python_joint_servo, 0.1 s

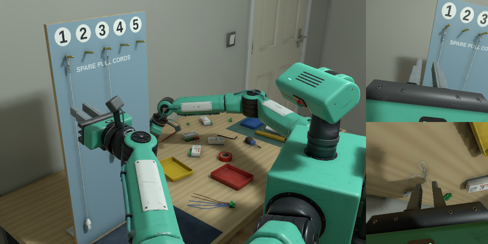R joints 91 43 -98 62 -79 57 167, 815 -361 829, 40 23 -89, -50 87 0, 22. L joints -13 108 42 130 -156 34 91, 561 296 1281, 94 -28 18, -28 -96 0, 22. Torso joints 491. Base. Camera -20 916 1608, 41 -82 -40, -89 -45 0
right.servo_j([1.594, 0.755, -1.716, 1.091, -1.385, 0.995, 2.909])
right.gripper.move(0.022)
left.servo_j([-0.233, 1.888, 0.725, 2.266, -2.715, 0.590, 1.585])
left.gripper.move(0.022)
torso.move(0.491)
base.move(0.000, 0.000, 0.000)

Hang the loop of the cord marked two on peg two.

right.servo_j([1.591, 0.753, -1.712, 1.084, -1.381, 0.992, 2.903])
